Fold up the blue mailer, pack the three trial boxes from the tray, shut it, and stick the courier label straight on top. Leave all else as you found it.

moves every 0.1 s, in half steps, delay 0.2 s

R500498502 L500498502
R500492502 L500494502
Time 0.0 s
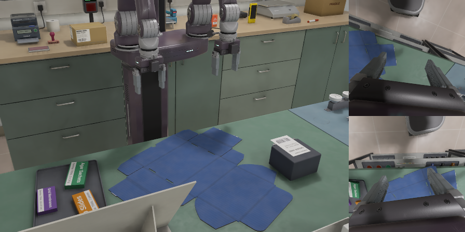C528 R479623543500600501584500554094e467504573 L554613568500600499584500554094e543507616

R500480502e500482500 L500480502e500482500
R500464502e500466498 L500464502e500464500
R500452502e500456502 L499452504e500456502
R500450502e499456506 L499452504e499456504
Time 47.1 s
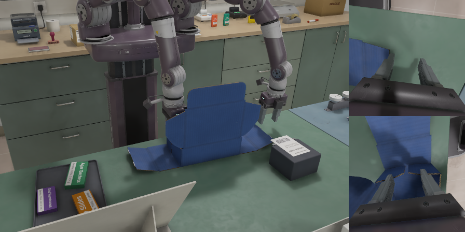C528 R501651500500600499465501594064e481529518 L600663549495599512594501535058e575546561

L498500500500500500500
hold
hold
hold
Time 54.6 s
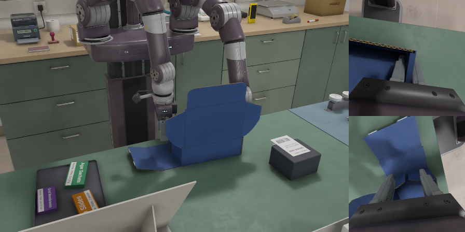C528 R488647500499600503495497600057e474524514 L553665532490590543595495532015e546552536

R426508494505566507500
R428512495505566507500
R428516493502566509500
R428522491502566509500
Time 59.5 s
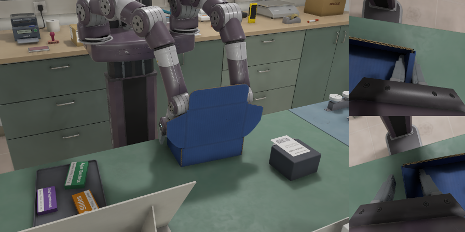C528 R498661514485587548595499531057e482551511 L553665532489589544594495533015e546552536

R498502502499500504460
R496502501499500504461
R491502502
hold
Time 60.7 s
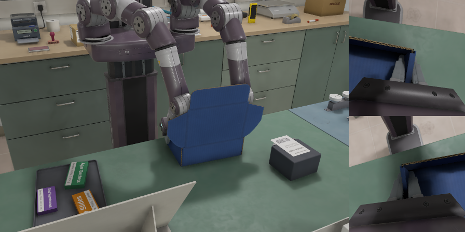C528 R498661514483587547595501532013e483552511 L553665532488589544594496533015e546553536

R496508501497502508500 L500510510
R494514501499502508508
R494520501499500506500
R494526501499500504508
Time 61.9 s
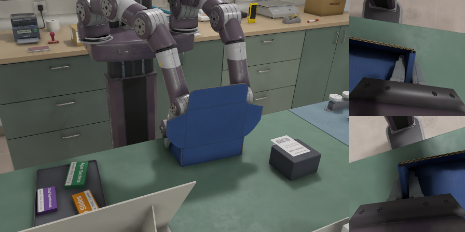C528 R498665513483590541595504532015e484554513 L553664532489589544594495533015e546553536

hold
hold
hold
R490526510
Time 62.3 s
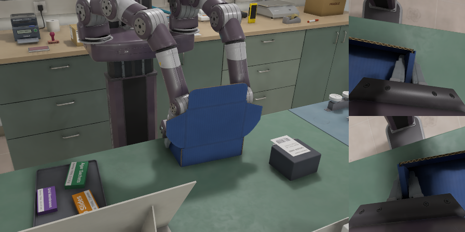C528 R498665513483590540595504532014e484554513 L553664532489589544594495533015e546553536

R490530510
R490530510515502509509
hold
hold
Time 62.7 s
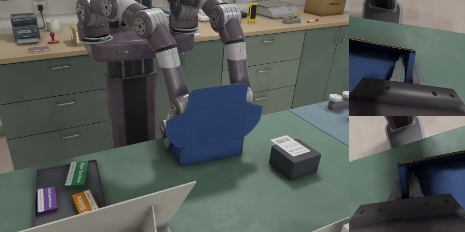C528 R498666513483591539595504532015e484554513 L553664532489589544594495533015e546554536

hold
hold
R490526512519502510519 L500510510512498502519
R490516512 L500508510
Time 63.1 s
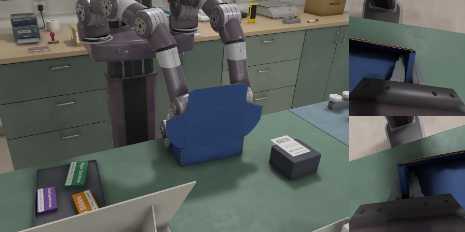C528 R498666513483591538595504532015e484554513 L553664532489589544594495533015e546553536

R489504514 L498504510
R491504515
R492506513517502507500
L499506508
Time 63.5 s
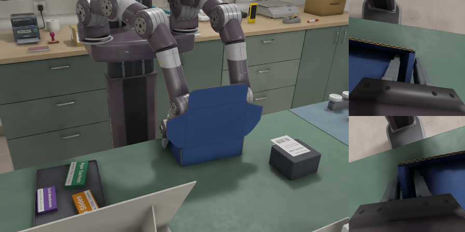C528 R498665513482589541595505532034e484553513 L553664532489588546594494533034e546553536

hold
hold
hold
R495482503500502500500 L500476502494498501500
R498452498489502494500 L501448496482500499500
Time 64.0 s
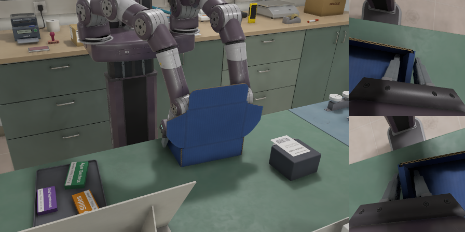C528 R498665513481589542595505532034e484554512 L553664533489588547594494533034e546553536

R504434491480500488500 L502434488472500495500
R502436490472498487500 L500436488467500494500
R499442486470498486500 L510442490467502494500
R490448478470498484500 L524448490472502495500
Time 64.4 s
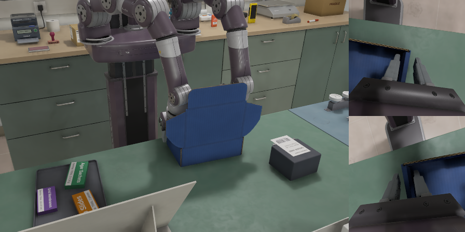C528 R498655512487594531595503532034e483536516 L554654530492594532594497533034e545534540

R470460464474500487500 L552456495482500497500
R448472450475500491500 L576462506
R431484443479500494500 L592466511
R421494441485504495500 L591468513
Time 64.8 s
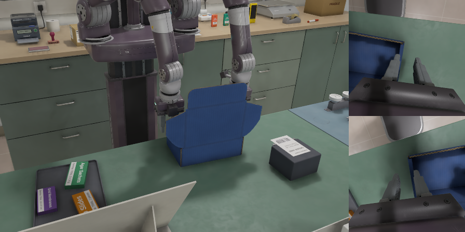C528 R494645505497599510595500532034e476522517 L563643529495599514595500532034e550523548

R416504440492508499500 L557480510
R409510443496508501500 L519494506
R406514446498510502500
R404514450500510500500
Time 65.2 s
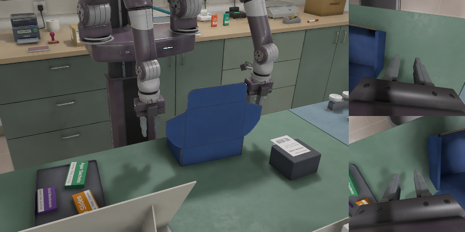C528 R477644492500600501596500528034e463520509 L578637531495599514595500533034e557522552

R404514458500510500500
R403514464500512502500
R400514467500512502500
R398514467500510502500
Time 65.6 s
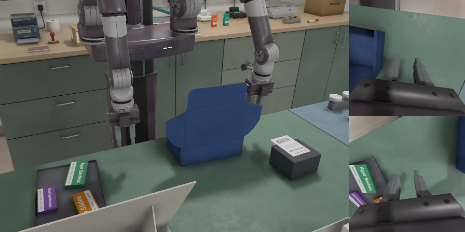C528 R457647482501600500598499521034e448523500 L578638531495599515595500533034e557522552

R401516465500510502500
R403518462500510502500
R408528461500508502500
R419536465500506502500
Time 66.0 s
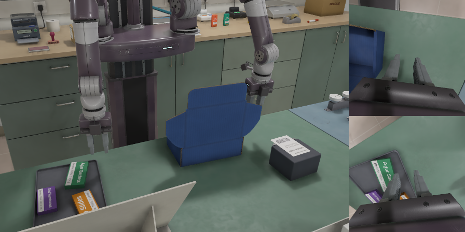C528 R436650474501600501599499513034e431527495 L578638531495599515595500533034e557522552

R449526480
hold
hold
hold
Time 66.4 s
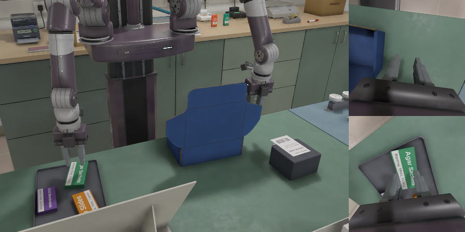C528 R422656468501600501600499510034e423533493 L578638531495599515595500533034e557522552

hold
hold
L500498502
hold
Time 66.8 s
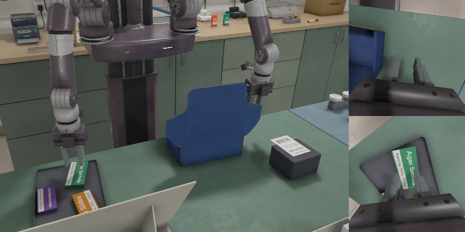C528 R422656468500600500600500510034e423533493 L578638531495599515595500532034e557523552

R502498502
hold
hold
R502508502500500500540
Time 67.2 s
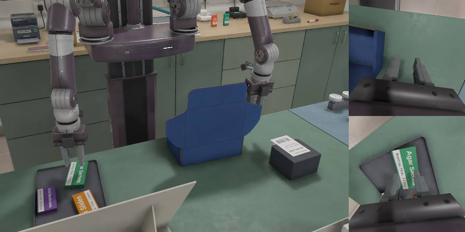C528 R422656468500600500600500510034e423533493 L578638531495599515595500532034e557522552

R504518503
R504522503498498500500
R504522501
R504524503
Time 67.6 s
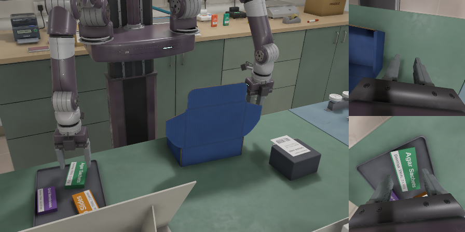C528 R423659468500600500599500510074e424536492 L578638531495599515595500532034e557522552

R502526502
R500528502
R500526502
R500514502
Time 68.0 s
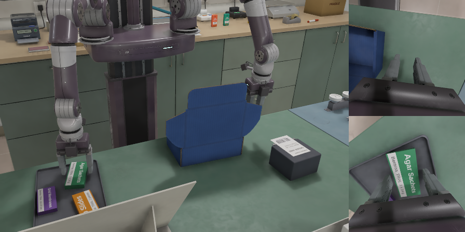C528 R424665468500600500599500511074e424542491 L578638531495599515595500532034e557522552

R500504502
hold
hold
hold
hold
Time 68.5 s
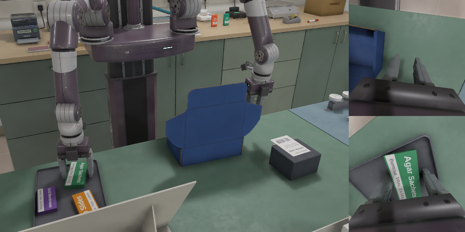C528 R423668468500600500599500511074e424544491 L578638531495599515595500532034e557522552

R500498502500500500497
hold
R500498502500500500497
hold
R500498500500500500497
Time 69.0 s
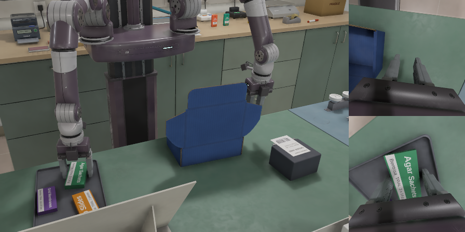C528 R423668468500600500599500511068e424544491 L578638531495599515595500532034e557522552

hold
R500498502500500500497
hold
R500498502500500500497
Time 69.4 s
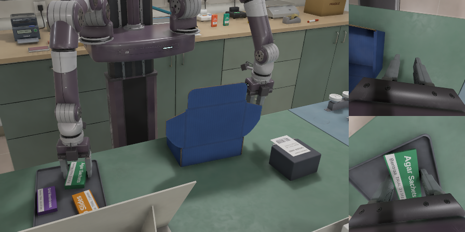C528 R423668468500600500599500511062e424544491 L578638531495599515595500532034e557522552

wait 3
R500498502500500500497
R500498502500500500496
R500498502500500500509
hold
L499498504
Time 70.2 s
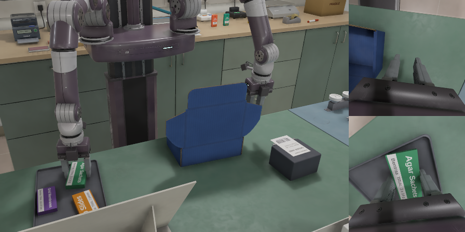C528 R423667468500600500599500511058e424544491 L578638531495599515595500532034e557522552

hold
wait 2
R511460506500496500500
R526426515500490500500
R550430527500474500500
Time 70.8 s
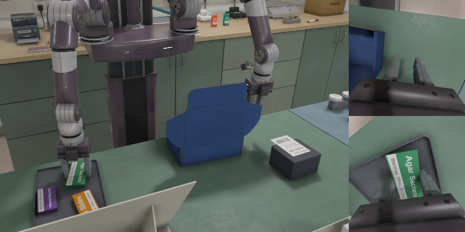C528 R424667469500600500599500511059e425541492 L578638531495599515595500533034e557522552

R572452538500456500500
R587468538500446500500
R594476540502440500500
R597478538502438498500
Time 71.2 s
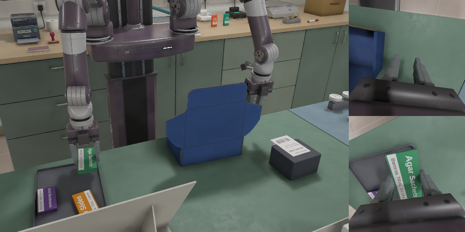C528 R436654474499600499594501534059e436529496 L578638532495599515595500533034e557522552

R599478538502438498500
R596478540500440498500e577480524 Le500502502
R594478544500440498500
R591478547500440500500
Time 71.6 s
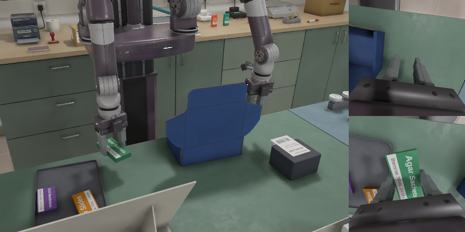C528 R457649482499600500569500572059e452524501 L578638531495599515595500532034e557522552

R590478551500440500500
R589480557502442498500
R587482557502446498500
R591488549500454498500
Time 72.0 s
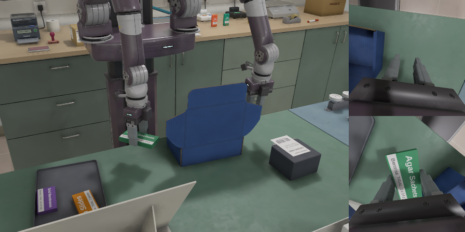C528 R477645492499600499531501595059e467520511 L578638532495599515595500532034e557523552

R596496540500464498500
R597500534500468500500
R600502533500470500500
R600502533500472498500
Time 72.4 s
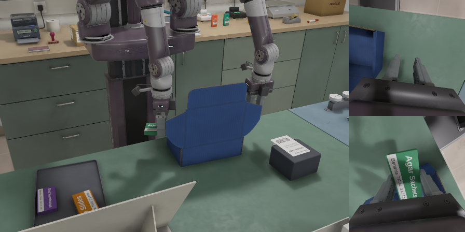C528 R497643502499600500499500600059e480521520 L578638532495599515595500532034e557523552

R600502533502472498500
R600502533500472498500 L498498502
R592502531500472498500
R556500518500482498500
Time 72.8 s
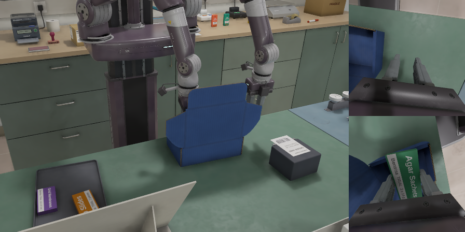C528 R519644508499600500478500598059e490528529 L578638532495599515595500532034e557523552

R519498508
hold
hold
hold
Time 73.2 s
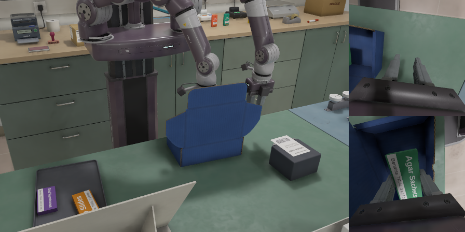C528 R529644512500600500468500595059e493530531 L578638532495599515595500532034e557523552

hold
hold
R496496499
R496496499
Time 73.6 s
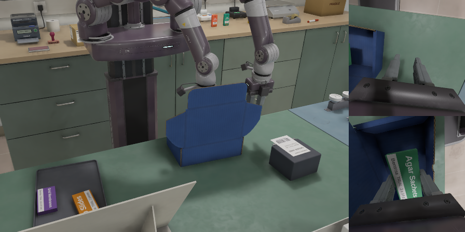C528 R529644511500600500468500595059e493530531 L578638532495599515595500533034e557523552

hold
hold
R496534499
R494570499
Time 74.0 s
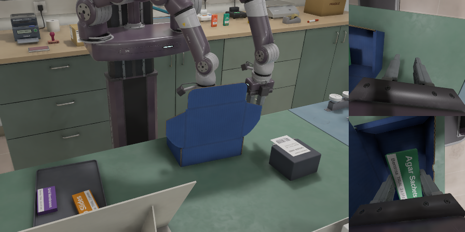C528 R529644511500600500468500595059e493530531 L578638532495599515595500532034e557523552

R494588499
R498588500
R498568502
R498542502
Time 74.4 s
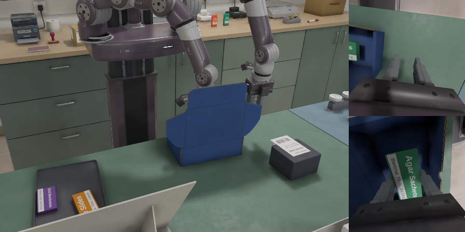C528 R528659511499600500468499595059e495546529 L578638532495599515595500532034e557523552

R496520501
hold
R498498502
hold
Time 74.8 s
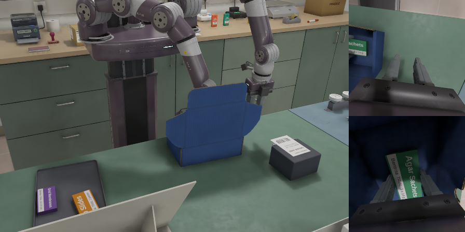C528 R528668511500600500468500595059e495551529 L578638532495599515595500532034e557523552

R498498502500500500514
hold
hold
hold
hold
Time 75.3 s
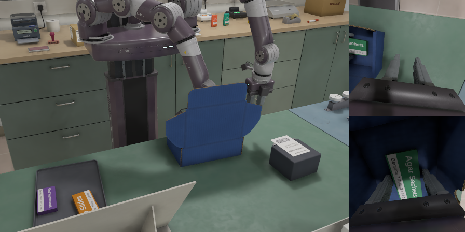C528 R528668511500600500468500595073e495551529 L578638532495599515595500532034e557523552

hold
R494454501
R490410500
R480400498500504500500
R466414496500510500500
R444440486502518500500
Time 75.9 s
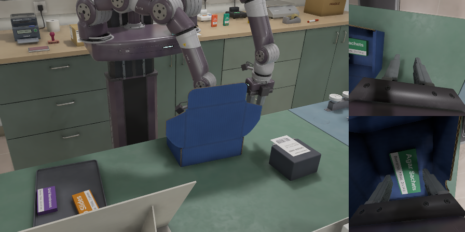C528 R527656511500600500468501595073e493537529 L578638532495599515595500533034e557523552

R419466477502528500500
R405482472500536500500
R398490471500538502500
R396492471502538502500
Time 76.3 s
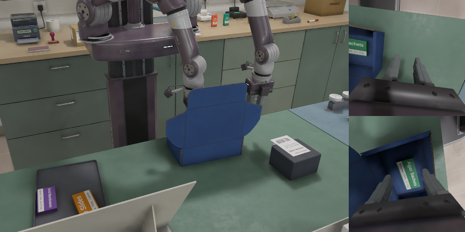C528 R514644507501600500484500599073e485525525 L578638532495599515595500532034e557523552

R396494469502538502500
R399496461500538502500
R407498452500538500500
R418502436500538500500
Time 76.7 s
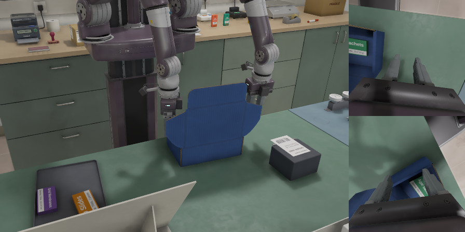C528 R492643500500600500513500599073e473520516 L578638532495599515595500533034e557523552

R429506422498536500500
R436508415498534500500
R437508413498534500500
R437508411498534500500
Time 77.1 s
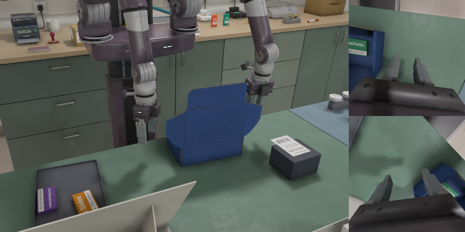C528 R476644485502600500539499592073e461522506 L578638532495599515595500533034e557523552

R437508413498532500500
R437508411496534497500
R439508412494534497500
R437508411494534497500
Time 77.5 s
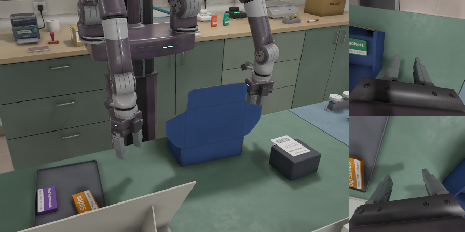C528 R463646466503600499561499580073e449528497 L578638532495599515595500532034e557523552

R437508411494534497500
R439510413492534497500
R439512413492532497500
R442522418494524499500
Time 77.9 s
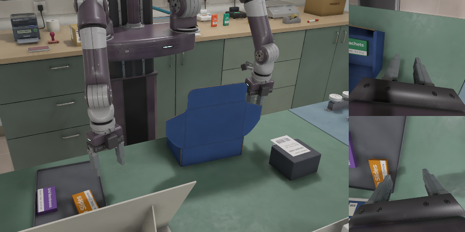C528 R450648447505600496579499562073e439537491 L578638532495599515595500532034e557523552

R448532427494516499500
R468524455
R487508483
hold
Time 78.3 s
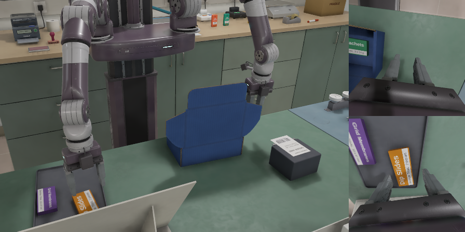C528 R439654430506599492587499548073e432552488 L578638531495599515595500532034e557523552

hold
hold
hold
hold
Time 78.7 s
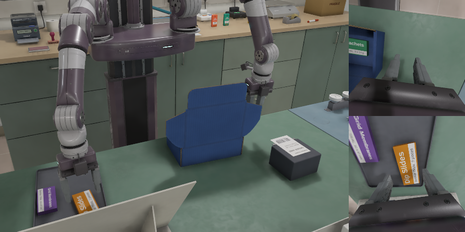C528 R439654429505599491588500548073e432552488 L578638532495599515595500533034e557523552

R501500504
hold
hold
hold
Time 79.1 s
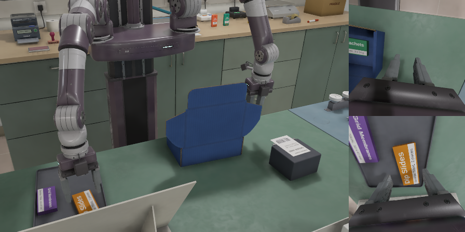C528 R439655429505599491588500548073e432552488 L578638531495599515595500532034e557523552

R502516500500500500496
R504534501
R504538501
R502534500
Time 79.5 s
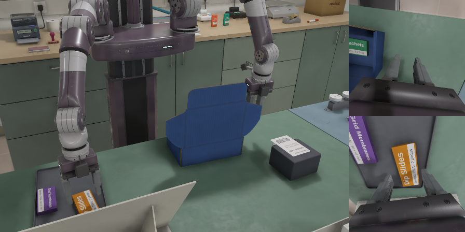C528 R439659429505599491588500548069e432557488 L578638532495599515595500533034e557523552

R500532502
R499530504
R500516502
hold
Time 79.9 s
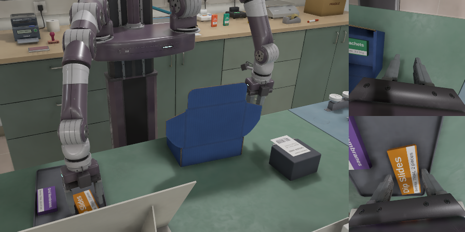C528 R440666429505599491587500548069e432565489 L578638532495599515595500532034e557523552

R500498502
hold
R500498502500500500497
R500496502500500500496
hold
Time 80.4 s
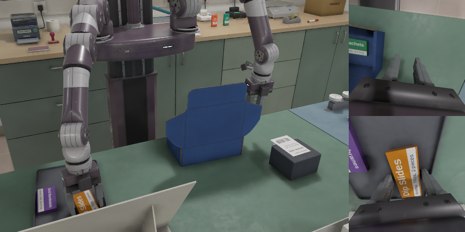C528 R440667429505599491588500548067e432566489 L578638532495599515595500532034e557523552

R500498502500500500497
R500498502
R499498504500500500497
hold
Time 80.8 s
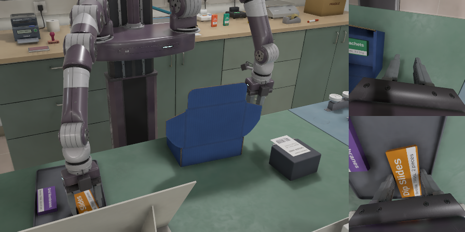C528 R440667429505599491587500548062e432566489 L578638532495599515595500532034e557523552

R500496502500500500497
R500496502
R500498502500500500497
hold
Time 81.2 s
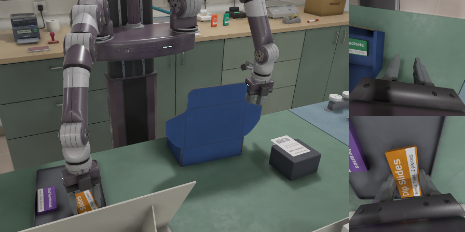C528 R440667429505599491587500548056e433566489 L578638532495599515595500532034e557523552

hold
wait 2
R506458513498498500500
R515424527498494500500
R531428551500482500500
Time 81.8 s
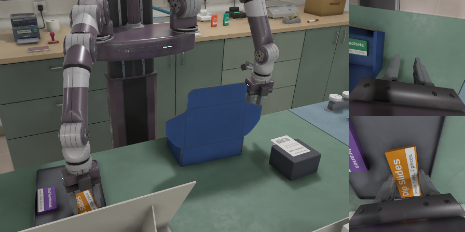C528 R440666430505599491587500549054e433562488 L578638531495599515595500532034e557523552

R545456573502472500500
R556470583502464500500
R559478588502460500500
R558480592502460500500
